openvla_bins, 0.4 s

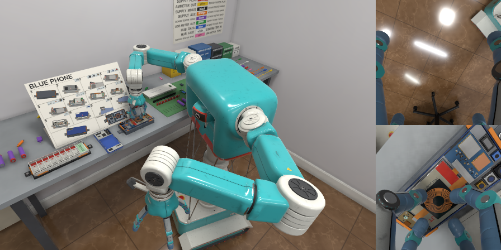R -258 -52 1132, -7 79 61, -69 -48 54, 38, tips 0 -26 123, 26 0 123, 0 26 123, -25 0 123. L -69 257 598, -6 79 62, -36 -59 72, 126, tips 0 73 123, 73 0 123, 0 -73 123, -73 0 123. Base. Camera 729, 6 -79 -62

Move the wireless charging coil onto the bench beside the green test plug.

129 128 130 128 132 131 77 128 128 128 128 128 128 128 128 128 128 128 128 128 128 128 128 128 128 255 128 128 128 128 128 128 128 128 128 128 128 128 128 128 128
